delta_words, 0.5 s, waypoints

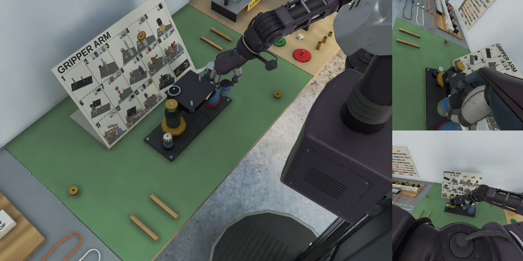R 81 807 654, 0 100 0, -99 0 -17, 20, tips 13 23 104, 20 55 105, 5 55 105, -8 34 48, -18 34 44. Base. Camera 1022, 0 85 53, 100 0 0

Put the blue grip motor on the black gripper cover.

R left 112 up 17 away 13 tipaway 0 close 15t501517495i499492497m500491496r499501499l500500500 B500500500
